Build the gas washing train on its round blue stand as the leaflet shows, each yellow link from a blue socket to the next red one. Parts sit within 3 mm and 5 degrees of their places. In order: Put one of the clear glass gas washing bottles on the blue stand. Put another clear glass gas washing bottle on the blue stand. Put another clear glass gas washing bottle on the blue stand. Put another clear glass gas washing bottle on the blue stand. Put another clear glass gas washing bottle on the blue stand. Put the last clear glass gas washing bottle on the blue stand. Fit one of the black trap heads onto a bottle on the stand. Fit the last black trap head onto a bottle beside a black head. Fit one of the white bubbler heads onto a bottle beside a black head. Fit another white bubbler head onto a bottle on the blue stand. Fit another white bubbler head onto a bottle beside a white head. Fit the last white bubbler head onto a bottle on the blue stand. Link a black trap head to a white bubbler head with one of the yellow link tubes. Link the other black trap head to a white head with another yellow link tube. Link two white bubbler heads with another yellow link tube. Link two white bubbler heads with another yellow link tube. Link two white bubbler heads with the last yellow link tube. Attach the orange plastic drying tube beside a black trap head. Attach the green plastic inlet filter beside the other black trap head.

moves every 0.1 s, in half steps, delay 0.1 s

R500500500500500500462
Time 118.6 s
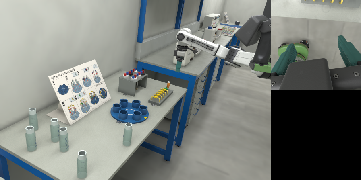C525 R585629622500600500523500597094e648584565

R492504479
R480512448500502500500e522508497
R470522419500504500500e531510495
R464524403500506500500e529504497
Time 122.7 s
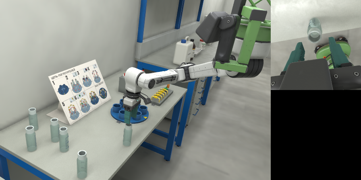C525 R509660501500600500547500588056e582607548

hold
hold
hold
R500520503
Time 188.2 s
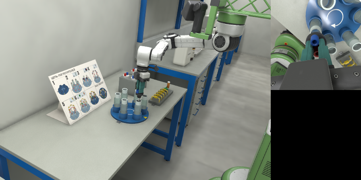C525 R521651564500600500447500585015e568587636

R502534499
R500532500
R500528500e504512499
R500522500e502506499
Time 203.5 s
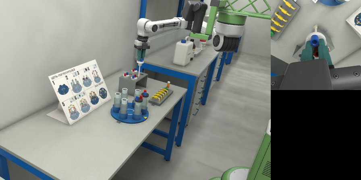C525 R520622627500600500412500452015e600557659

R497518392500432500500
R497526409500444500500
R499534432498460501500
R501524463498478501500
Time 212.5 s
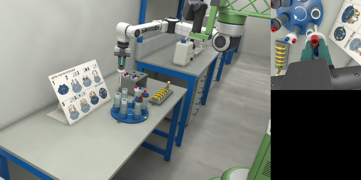C525 R491625590500600500400500501015e564561636

R493522466
R498508490
hold
hold
R502504499
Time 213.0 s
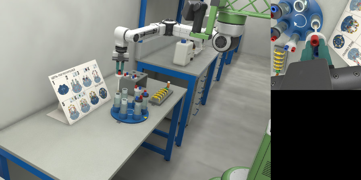C525 R489630581500600500400500497015e559564631

R502514499
R500526500
R500538500e499518498
R500556500e497526495
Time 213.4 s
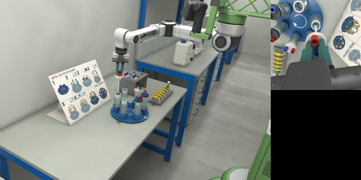C525 R489633581500600500400500497015e559566630

R500574500e498538494
R500580500e501546494
R503578500e501542494
R503560500
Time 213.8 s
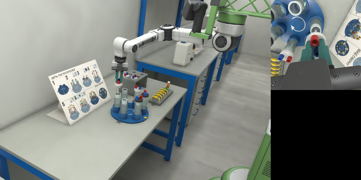C525 R489647581500600500400500497015e559573629

R500542500
R500532500
R500528500
R500522500
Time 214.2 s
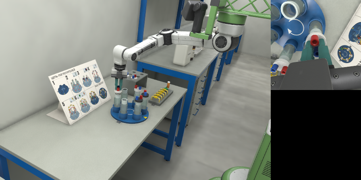C525 R489657581500600500400500497015e559579628

R500516500
hold
hold
hold
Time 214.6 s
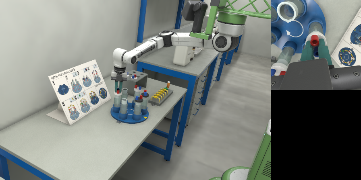C525 R489661581500600500400500497015e559582627

hold
R500502500500500500517
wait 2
R500500500
R502494499
R502486499500500500504
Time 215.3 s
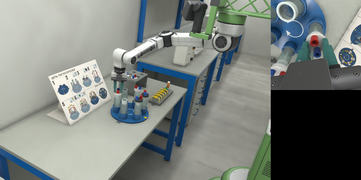C525 R489661581500600500400500497032e559582627

R500466500
R500448507500502500500
R504444537500506500500e517462527
R509454569500512500500
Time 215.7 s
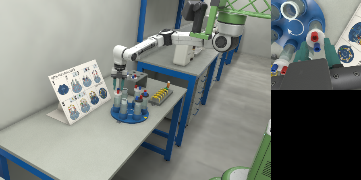C525 R489656581500600500400500497036e559579629

R512472594500516500500
R514490603500520500500
R514500607500520500500e544496542
R515504609500520500500e541496537
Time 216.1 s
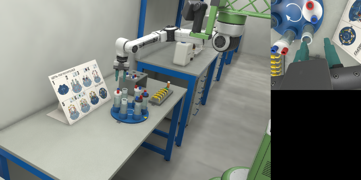C525 R491649599500600500400500508036e566575638

R515504609500520500500e541498534
R514504607500520500500e538500530
R514504607500520500500e529500524
R514504607502520499500
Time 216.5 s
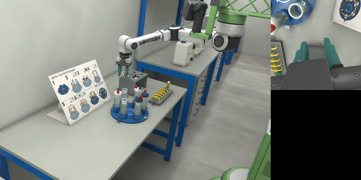C525 R493650621500600500403500523036e575574645

R515506609502522499500
R514508607500520500500
R514510607500520500500e514506510
R512514604500520500500e505504504
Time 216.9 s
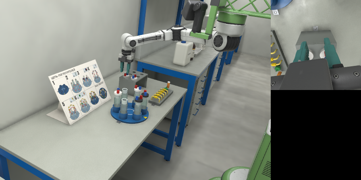C525 R496651644500600500407500537036e580575649

R511522585501516502500
R508530560501510502500
R505524531
hold
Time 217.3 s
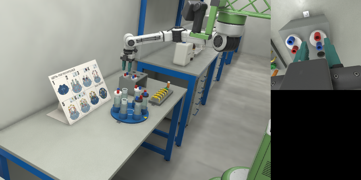C525 R498655662500600499412500547036e581578649

R500500500
hold
hold
R500520500
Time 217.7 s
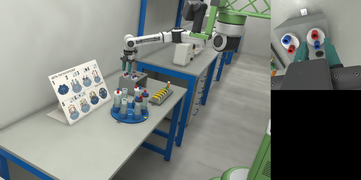C525 R498657663500600500412500547036e581579649

R500538500500500500473
R500538500
R500522500
R500510500
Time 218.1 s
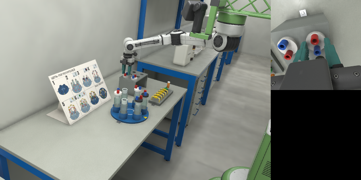C525 R498663663500600500412500547036e580582647

hold
hold
hold
hold
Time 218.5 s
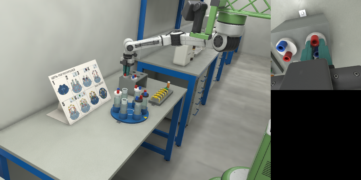C525 R498664663500600500412500547016e580583647

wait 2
R500472500
R500444500e504464512
R501414502e511446516
R501400502e513442515
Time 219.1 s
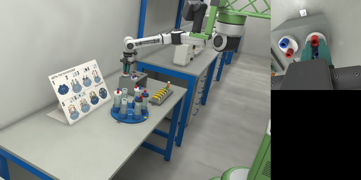C525 R498659663500600500412500547015e581580648

R500390500e506440513
R500388497e504440509
R501392492499502498500e505442507
R501400480500506500500e505444504
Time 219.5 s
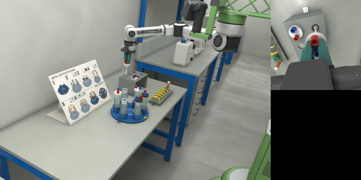C525 R498637663500600500412500547015e583568651

R500426448500514500500e507452503
R500454417500522500500
R501478397499524498500
R499496391499524498500
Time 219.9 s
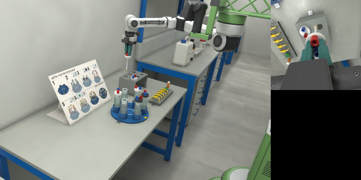C525 R498621653499600500417499555015e585558652

R501506390500526500500e487492492
R499508388500526500500
R501510390500526500500
R499512391498526501500
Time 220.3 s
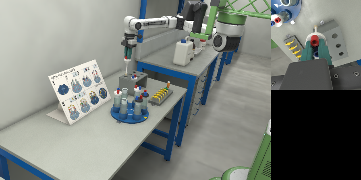C525 R499622630500600501428499570015e582556650

R499514391498526501500e469504480
R500518395499524498500e463504475
R501528414499520498500e467510477
R502534437500514500500e476516483
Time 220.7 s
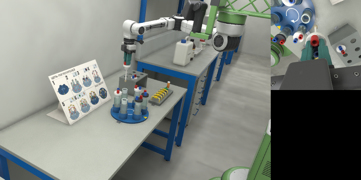C525 R499625608500600500442500581015e575557646

R501524467
hold
hold
hold
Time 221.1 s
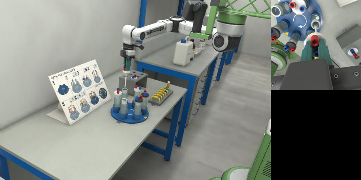C525 R499630599500600500447500585015e572560643

R500506500
R500514500
R500526500
R500536500
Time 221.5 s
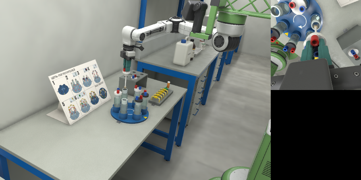C525 R499632600500600500447500585015e572561643

R500556500
R500574500e494540495
R500582500e497540495
R500576500
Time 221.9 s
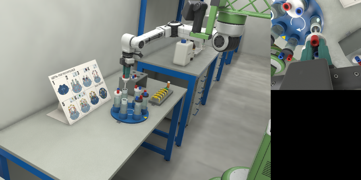C525 R499645600500600500447500585015e571567643

R501558502
R500542500
R502532499
R500528500
